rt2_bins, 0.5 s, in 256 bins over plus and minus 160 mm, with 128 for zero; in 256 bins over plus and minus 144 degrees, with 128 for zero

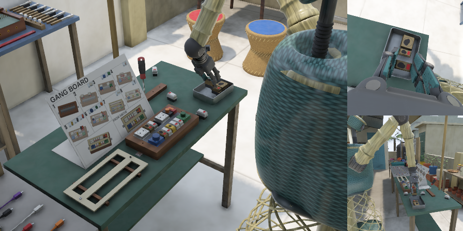R 541 -388 914, -11 -52 -85, -98 22 0, 40. Base. Camera -110 1146 1905, 39 -71 -59, -88 -47 -2

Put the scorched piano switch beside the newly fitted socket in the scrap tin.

0 124 116 117 128 128 128 185 128 128 128
